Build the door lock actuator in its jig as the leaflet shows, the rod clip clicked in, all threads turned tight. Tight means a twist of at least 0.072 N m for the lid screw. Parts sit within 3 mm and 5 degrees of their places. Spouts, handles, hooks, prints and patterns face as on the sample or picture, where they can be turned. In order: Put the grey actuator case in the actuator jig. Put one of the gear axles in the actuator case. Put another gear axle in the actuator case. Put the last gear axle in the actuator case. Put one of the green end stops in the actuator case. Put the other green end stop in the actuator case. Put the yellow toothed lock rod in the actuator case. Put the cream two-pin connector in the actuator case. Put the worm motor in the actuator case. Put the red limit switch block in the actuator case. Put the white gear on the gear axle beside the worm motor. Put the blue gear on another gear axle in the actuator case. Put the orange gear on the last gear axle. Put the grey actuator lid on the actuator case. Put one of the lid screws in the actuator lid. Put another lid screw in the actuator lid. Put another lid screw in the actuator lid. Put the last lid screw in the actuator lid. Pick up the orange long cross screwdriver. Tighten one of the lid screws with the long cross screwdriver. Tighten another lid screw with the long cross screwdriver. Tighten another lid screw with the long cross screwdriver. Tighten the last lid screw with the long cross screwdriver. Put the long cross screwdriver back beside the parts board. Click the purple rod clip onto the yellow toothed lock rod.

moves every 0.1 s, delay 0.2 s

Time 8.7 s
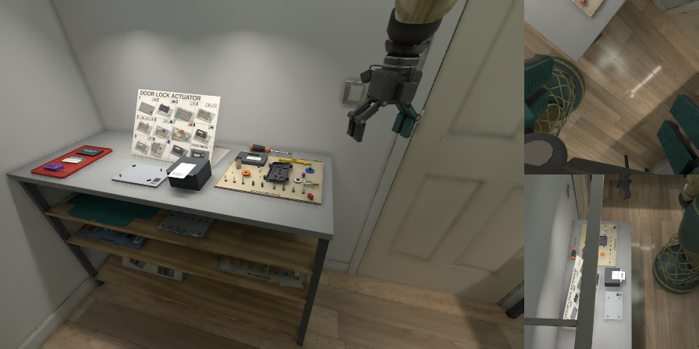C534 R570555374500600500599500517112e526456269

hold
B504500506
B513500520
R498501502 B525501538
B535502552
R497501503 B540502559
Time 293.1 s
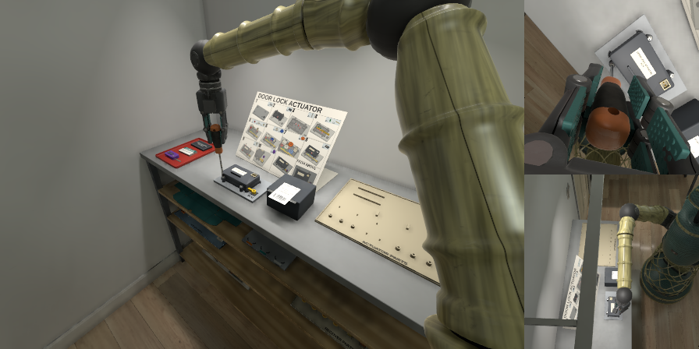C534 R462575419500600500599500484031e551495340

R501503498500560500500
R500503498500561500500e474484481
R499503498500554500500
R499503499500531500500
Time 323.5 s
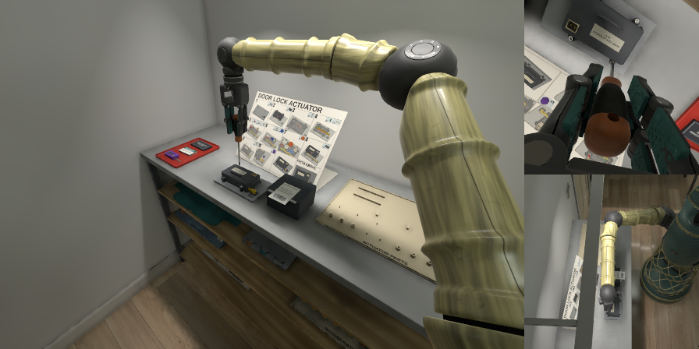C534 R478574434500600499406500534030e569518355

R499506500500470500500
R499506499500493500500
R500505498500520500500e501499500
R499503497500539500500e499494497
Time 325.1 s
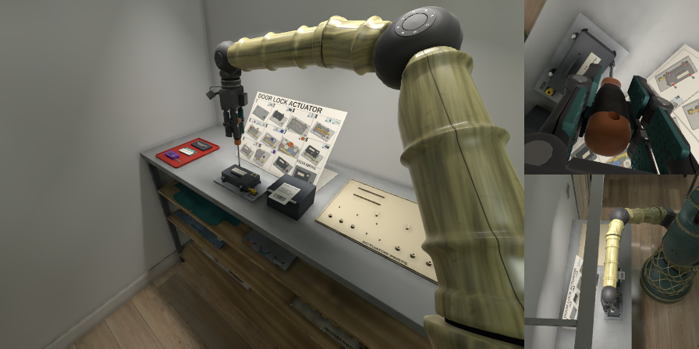C534 R475576434500600501542499591030e561508350

R501503502500558500500
R501503502500557500500
R502503501500558500500e484487490
R502503501500558500500
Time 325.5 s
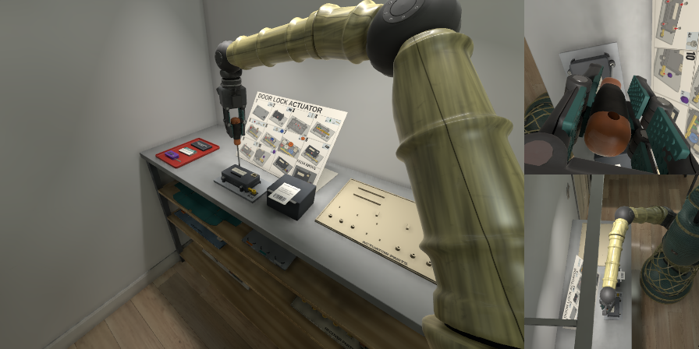C534 R476576436500600500596500529030e555502346

R502503500500558500500
R501503499500558500500e480487487
R500503498500558500500
R500503498500559500500e477489487
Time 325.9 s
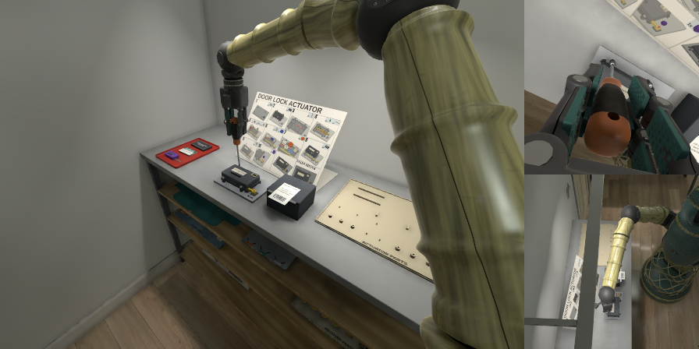C534 R477576436500600500584501446030e547496340

R500503498500556500500
R499503499500535500500
R499503500500513500500
R500503500499503500500
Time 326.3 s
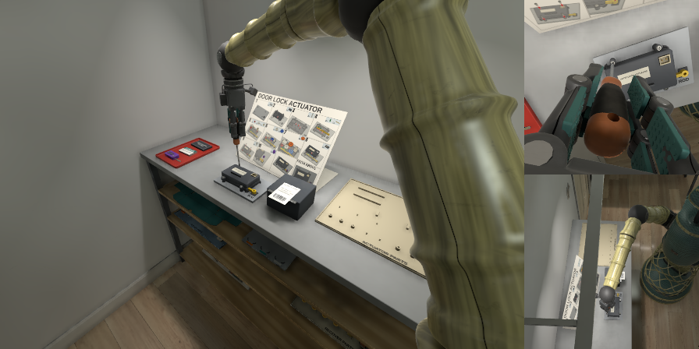C534 R477576435500600501520501402030e538490335

hold
hold
R499501500500499500500
R499498500499495500500
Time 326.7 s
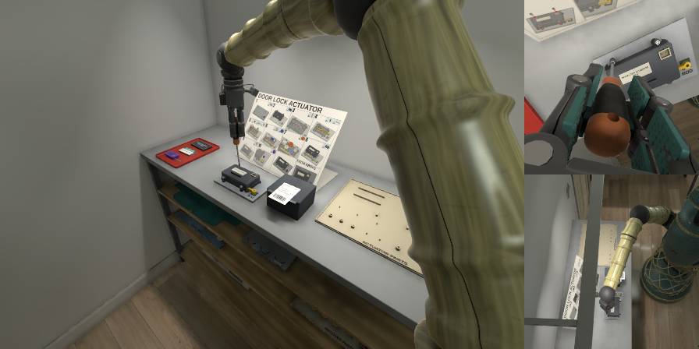C534 R477576435500600500515500401030e536490334

R499495500499488500500
R500493500500479501500
R499494499500462501500e520506509
R498497499500448500500e524510513
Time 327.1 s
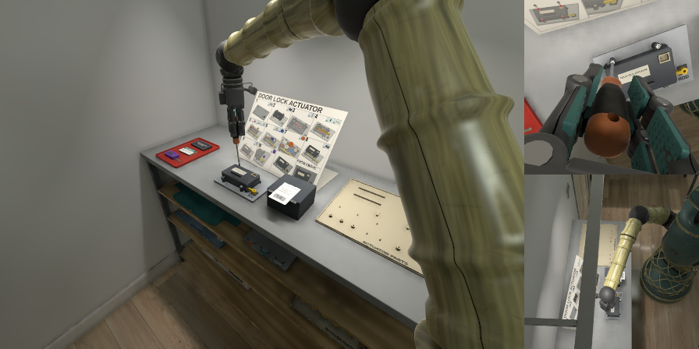C534 R477575435500600500528500404030e537490334

R499500500499443500500
R499500499499443500500
R498499498500443500500e521513513
R499499498500443500500
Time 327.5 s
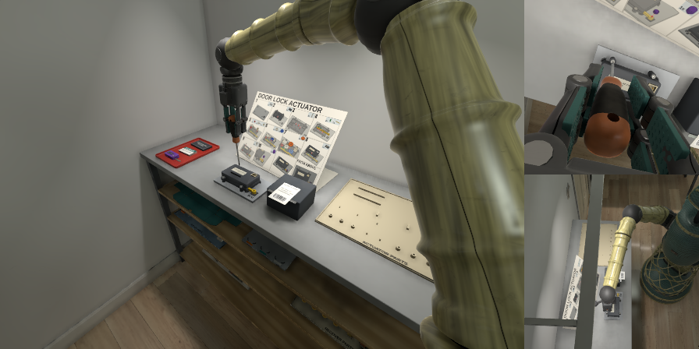C534 R476574435500600500581500441030e546494338

R500500499499444500500
R500501498499443500500e518516512
R500500498500444500500
R501500498500444500500e516515511
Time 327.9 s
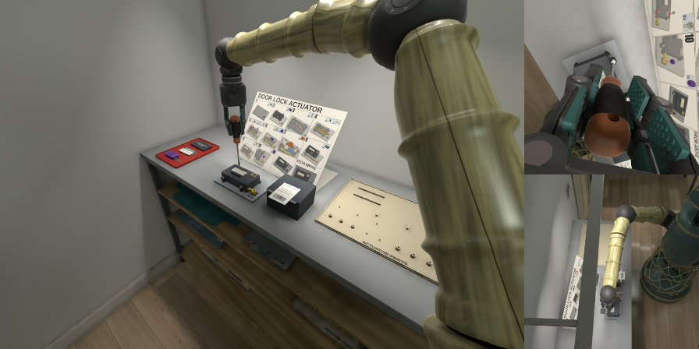C534 R476574434500600500595500532030e554499343

R500500498499446500500
R500501499499446500500e513516510
R501500499500445500500
R502500499500445500500e512515509
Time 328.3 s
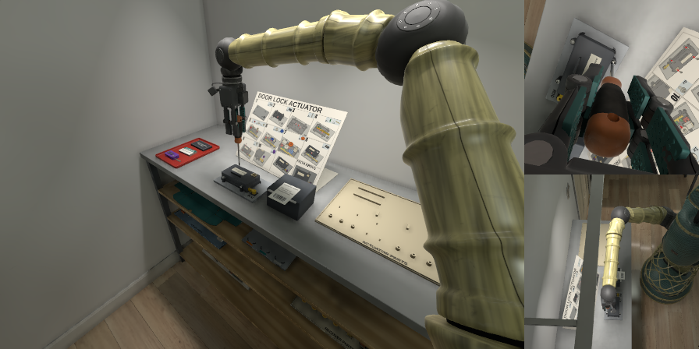C534 R476574434500600500540500591030e561506348

R501499499500446500500
R500500500500446500500e508516510
R501500500500446499500
R502500501499447499500e506515508
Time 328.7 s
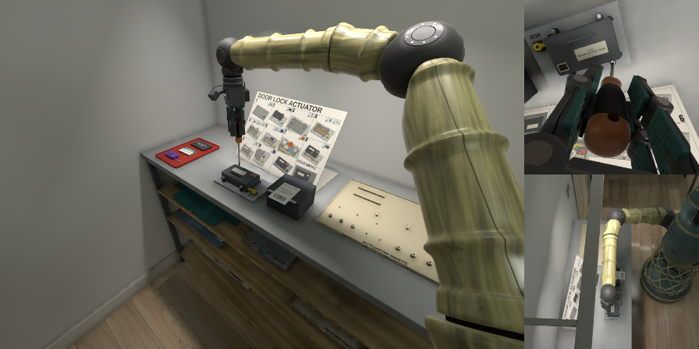C534 R477574433499600500460500592030e566512352

R501500501499448500500
R500501501500448500500e506514507
R501500501500448500500
R500501500500454500500
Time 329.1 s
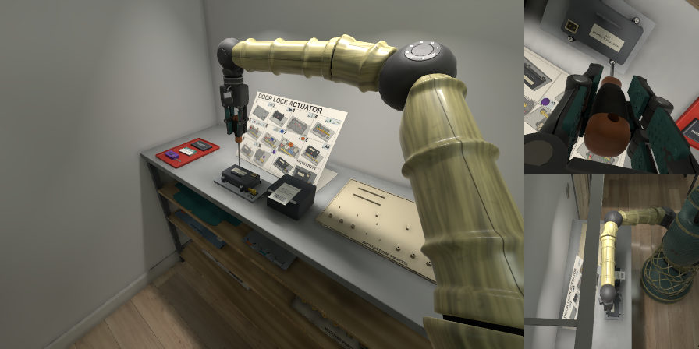C534 R478574434500600500407500536030e569518355

R499504500500470500500e502510505
R499507500500491499500
R500506499500517500500
R499503497500537500500
